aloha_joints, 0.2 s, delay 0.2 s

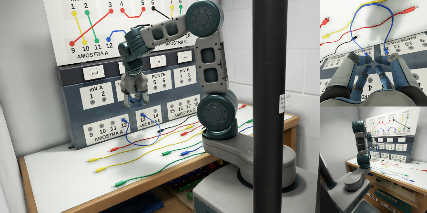R joints -4 -33 -2 115 38 43 -18, 611 101 164, 49 -19 -85, 82 43 38, 19, tips 0 -19 157, 20 0 158, 0 19 157, -20 0 158. Torso joints 582. Base. Camera -341 549 441, 83 -49 -28, -53 -84 -10
[-0.069, -0.581, -0.042, 2.006, 0.657, 0.745, -0.313, 0.12, 0.000, -0.019, 0.157, 0.020, 0.000, 0.158, 0.000, 0.019, 0.157, -0.020, 0.000, 0.158, 0.582, 0.000, 0.000, 0.000]

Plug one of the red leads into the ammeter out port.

[-0.028, -0.505, -0.017, 2.043, 0.737, 0.771, -0.176, 0.12, 0.000, -0.019, 0.158, 0.019, 0.000, 0.157, 0.000, 0.019, 0.158, -0.020, 0.000, 0.158, 0.582, 0.000, 0.000, 0.000]
